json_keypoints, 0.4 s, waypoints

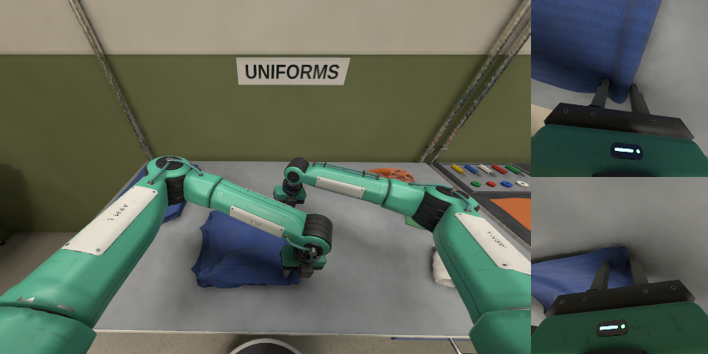R 594 -74 817, -2 15 -99, 7 -99 -15, 38. L 361 -85 818, -1 14 -99, 6 -99 -14, 38. Base. Head 0 40. Camera 140 -1 1381, 76 0 -64, 0 -100 0
{"right": {"points": [595.7, -91.5, 935.7, 591.7, -45.5, 821.2, 595.6, -102.4, 812.8]}, "left": {"points": [362.1, -101.7, 936.8, 362.9, -113.4, 813.9, 359.3, -55.9, 822.2]}, "base": [0.0, 0.0, 0.000], "head": [0.000, 0.697]}

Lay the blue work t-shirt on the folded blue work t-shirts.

{"right": {"points": [595.6, -86.4, 933.4, 591.8, -46.4, 817.8, 595.0, -93.5, 811.3]}, "left": {"points": [362.0, -96.6, 934.6, 362.4, -104.5, 812.5, 359.1, -56.7, 818.9]}}
